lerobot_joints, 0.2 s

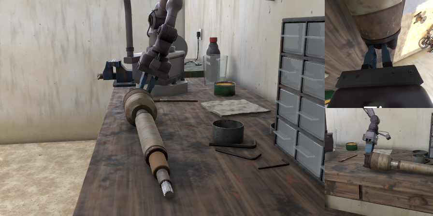R joints 41 51 -26 99 -6 37 0, 137 -401 979, -38 -15 -91, -74 -54 39, 16. Camera 626 -1290 1169, -42 87 -25, 90 43 -2
{"j1.pos": 41.2, "j2.pos": 50.5, "j3.pos": -26.4, "j4.pos": 99.3, "j5.pos": -5.8, "j6.pos": 37.4, "j7.pos": 0.3, "grip.pos": 17}

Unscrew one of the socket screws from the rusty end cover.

{"j1.pos": 54.5, "j2.pos": 47.9, "j3.pos": -19.7, "j4.pos": 96.6, "j5.pos": 13.0, "j6.pos": 41.8, "j7.pos": -22.9, "grip.pos": 17}
